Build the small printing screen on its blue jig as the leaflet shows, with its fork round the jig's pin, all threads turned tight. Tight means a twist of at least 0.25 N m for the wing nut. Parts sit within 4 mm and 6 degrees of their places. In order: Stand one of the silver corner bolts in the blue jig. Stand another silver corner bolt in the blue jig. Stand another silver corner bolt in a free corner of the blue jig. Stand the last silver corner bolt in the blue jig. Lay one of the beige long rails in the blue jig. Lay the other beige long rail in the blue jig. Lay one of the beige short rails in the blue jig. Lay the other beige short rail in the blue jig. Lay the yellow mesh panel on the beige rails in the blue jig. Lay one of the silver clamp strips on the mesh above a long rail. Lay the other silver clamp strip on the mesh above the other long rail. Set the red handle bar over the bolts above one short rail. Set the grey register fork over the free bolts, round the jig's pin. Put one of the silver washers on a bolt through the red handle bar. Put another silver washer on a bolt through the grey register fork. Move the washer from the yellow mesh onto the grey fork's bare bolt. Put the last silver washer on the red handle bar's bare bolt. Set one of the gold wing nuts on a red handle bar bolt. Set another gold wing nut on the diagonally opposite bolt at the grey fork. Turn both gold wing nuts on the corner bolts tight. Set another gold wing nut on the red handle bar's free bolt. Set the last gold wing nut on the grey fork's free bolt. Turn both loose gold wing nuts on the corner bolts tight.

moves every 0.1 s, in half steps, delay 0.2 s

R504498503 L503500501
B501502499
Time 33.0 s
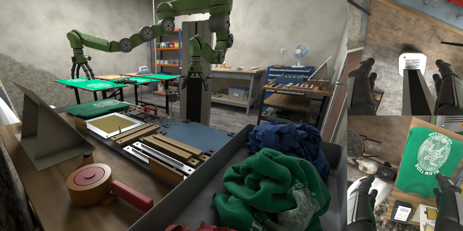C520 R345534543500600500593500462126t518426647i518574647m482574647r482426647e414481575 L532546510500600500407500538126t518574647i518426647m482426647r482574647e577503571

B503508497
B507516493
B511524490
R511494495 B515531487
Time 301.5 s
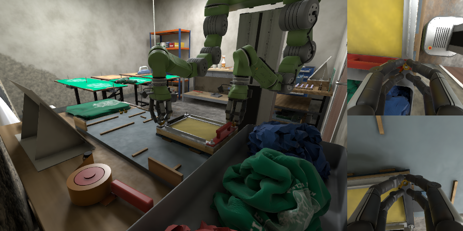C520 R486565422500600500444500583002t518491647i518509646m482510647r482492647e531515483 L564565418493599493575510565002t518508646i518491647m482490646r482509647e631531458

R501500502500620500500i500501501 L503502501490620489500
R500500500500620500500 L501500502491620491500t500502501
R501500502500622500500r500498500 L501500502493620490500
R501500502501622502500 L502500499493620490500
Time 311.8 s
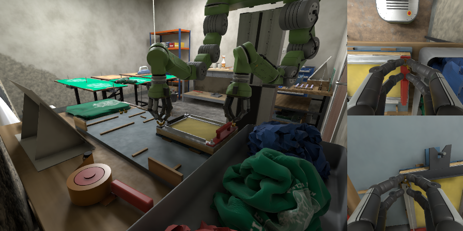C520 R486562422500600501557499582003t518491647i518510647m482510647r482491646e530518482 L564562418493599492588502453003t518509647i518491647m482491647r482509647e632525459

R501498502500380500500 L503498501509380509500
R501500502500378500500 L503500501509380509500e493516495
R502500504500382500500 L500500500507384510500e496508497
R501502502500396500500 L501504502506398508500
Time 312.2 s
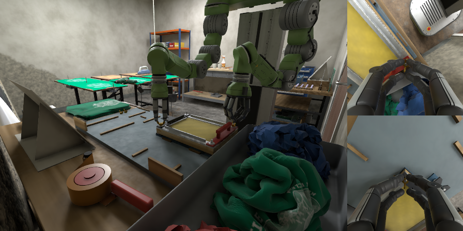C520 R486562422500600500472500596003t518491647i518510647m482510647r482490646e530516483 L564562418493599493591509539003t518509647i518491647m482491647r482509647e630529458

R501506502498422501500 L502508504505422506500
R503512501498484501500 L501516502501482502500
R503518501500546500500 L501520502496546497500
R501512502500588500500 L502514499494590492500
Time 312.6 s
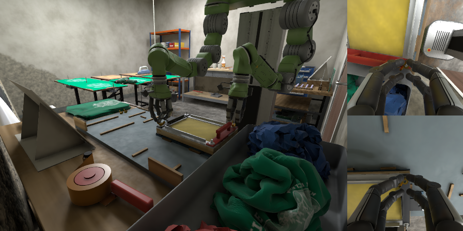C520 R486563422500600500419500559003t518491647i518510647m482510647r482490646e531515484 L564563418493599492548510587003t518509647i518491647m482491647r482509647e630532458

R501504502500610500500 L503506501493610490500
R501502502500620500500i500500499r500499501 L503502501491618491500t500501500m500499500
R501500502500622500500 L501500502491620491500
R501500502500622500500 L501500502493620490500m500498500
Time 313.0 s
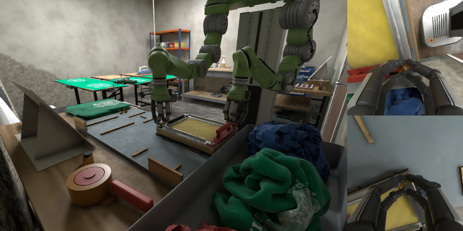C520 R486566422500600500473500596003t518491647i518509647m482510647r482491646e531517483 L564566418493600493592509537002t519508646i518491647m482492647r482509647e632530458

R501500502500622500500 L501500502493620490500
R501500502500622500500 L502500499491622491500
R501500502500620500500i500501501 L501500502491620491500t499502501m500498501
R503498501500620500500 L503500501491620491500
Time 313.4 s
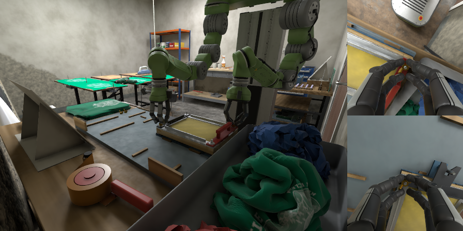C520 R486566422500600500560500580003t518491647i518509646m482510647r482491647e530519483 L564566418494600493587502451002t519509646i518491647m482491646r482509647e632526459

R503498501500620500500 L501500502493620490500
R501500502500622500500r500499501 L500498500491620491500t500502500
R501500502500622500500 L501498502491620491500
R501498502500622500500 L503498501491620491500
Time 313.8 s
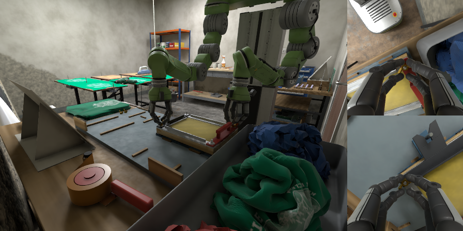C520 R486566422500600500600500504003t518491647i518509646m482510647r482491647e530521483 L564566418494600493516494402003t518510647i518491647m482490647r482509647e633523459

R501498502500604500500r500498500 L503498501493604490500t500501500
R501494502500522500500e499502498 L501492502496522497500e503474501
R501486502500432500500 L501486502503432505500
R503482501500388500500r500499500 L503482501507388510500t500499500
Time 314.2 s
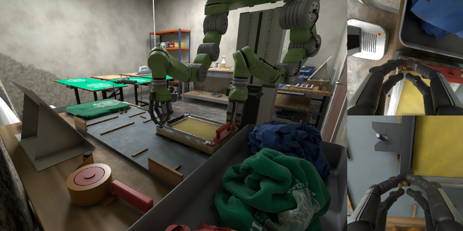C520 R486566422500600500575500434003t518491647i518510647m482510647r482491647e530522483 L564566418494600492443490418004t518511647i518491647m482490647r482509647e634519460

R503484501500380500500r500501500 L501482502508382512500m500501500
R502488499500380500500 L501488502507382510500
R501494502500380500500 L500496500509380509500
R501498502500380500500 L500500500509380509500
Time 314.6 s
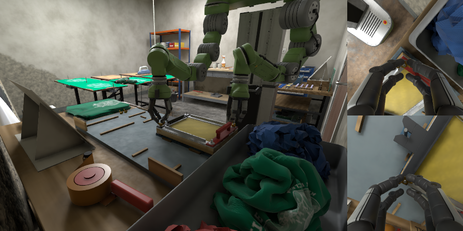C520 R486563422500600500600500507003t518491647i518510647m482510647r482490647e530519482 L564562418494599492519493402004t518510647i518491647m482490647r482509647e633521459

R501500502500380500500 L501498502509380509500
R501500502500380500500 L503498501507380510500
R503498501500380500500 L503500501507382510500
R504498503500380500500 L503500501507382510500
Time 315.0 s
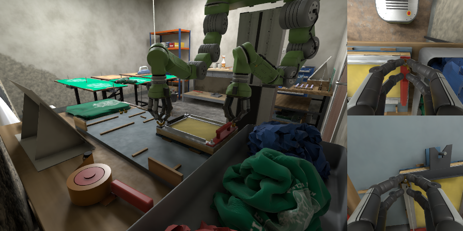C520 R486563422500600500557499582003t518491647i518510647m482510647r482490647e530517482 L564562418494600492588502453003t518510647i518491647m482490647r482509647e631526458

R501496502498380501500 L501498502509382509500
R501498502498380501500e501496502 L501498502510380511500e494512496
R501498502500382500500e500502500 L501500502507384510500e499506498
R501502502500396500500 L503504501506398508500
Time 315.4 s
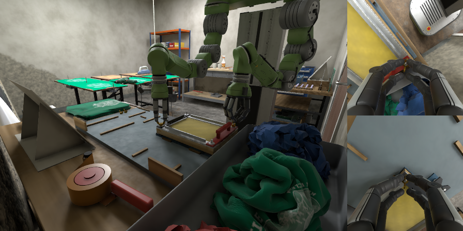C520 R486562422500600500472500596003t518491647i518510647m482510647r482490647e530515483 L564562418493600493592509539003t518510647i518491647m482491647r482509647e630529458

R503506501500422500500 L501508502505422506500
R501514502500484500500e502490504 L501516502501482502500e496512497
R501518502500546500500 L501520502496546497500
R501512502500588500500 L503514501495590494500
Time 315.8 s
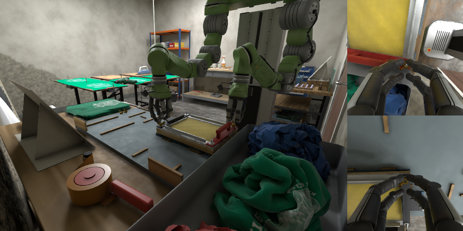C520 R486564422500600500419500559003t518491647i518510647m482510647r482490647e531515483 L564563418493599492548510587003t518510647i518491647m482491647r482509647e630532458

R503504501498610501500 L503506501493610490500
R503500501498620501500r500499500 L501502502491618491500
R501500502500622500500 L501500502491620491500m500499500
R501500502502622499500 L503500501491620491500t500501501
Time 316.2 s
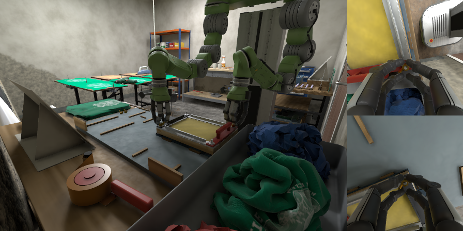C520 R486566422500600500474500596003t518491647i518510647m482510647r482491647e531517483 L564566418493600493592509537002t518509646i518491647m482491647r482509647e631530458

R501500502500620500500 L502500499493620490500
R501500502500620500500 L500500500493620490500
R501500502500622500500r500498501 L501500502491620491500t500502501m500499500
R501500502500622500500 L501500502491620491500
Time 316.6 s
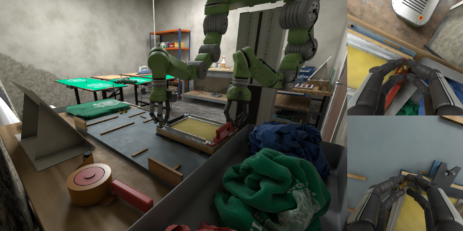C520 R486566422500600500559500581003t518491647i518510647m482510647r482491646e530519483 L564566418494600493587502451002t519508646i518491647m482491646r482509647e632527459

R503500501500614500500i500499500 L501500502491614491500
R500500500502570499500 L503500501495570494500
R501500502502526499500 L503498501499526498500m500498501
L500500500500504500500t500502500
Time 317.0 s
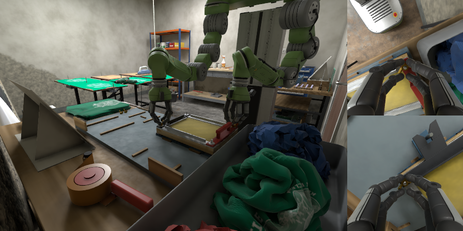C520 R486566422500600500599500510003t518491647i518509647m482510647r482491647e530520483 L564566418494600492522494403003t519509647i518491647m482491646r482509647e633524459

Ri500501500 L500500500
Rr500498501 Lt499502500
hold
R501498502500508500500 L501500502500508500500
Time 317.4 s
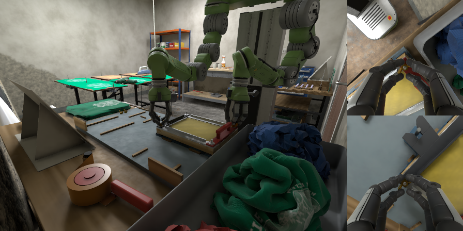C520 R486566422501600501600499506003t518491647i518509647m482510647r482491647e530520483 L564566418494600492518494402003t519510647i518491647m482490647r482509647e633524459

R500498500500550500500r500498500 L501498502496550495500
R500500500500594500500 L503498501492594493500m500500501
R501500502500616500500 L501500502491616491500t500500501
R501498502500604500500 L501498502494604492500
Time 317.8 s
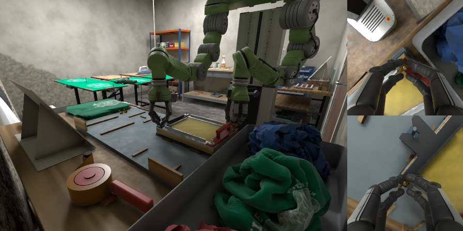C520 R486566422501600500598499481003t518491647i518509647m482510647r482491647e530520482 L564566418494600492493491401004t518510647i518491647m482490647r482509647e633522460

R501492502500522500500 L501492502499522498500
R501486502500432500500e499498498 L502486499503432505500m500500499e499484498
R501482502500388500500r500500501 L500480500507390510500t500499499
R503482501498380501500r500501500 L501482502507382510500
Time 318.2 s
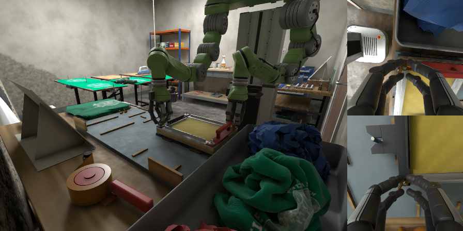C520 R486565422501600500583499445003t518491647i518510647m482510647r482489647e530521482 L564565418494599492455490411004t518510647i518491647m482490648r482509647e634520460

R504490503500380500500 L503488501507380510500
R501494502500380500500 L501496502509380509500
R501498502500380500500 L501500502509380509500
R501498502500380500500 L501498502509380509500
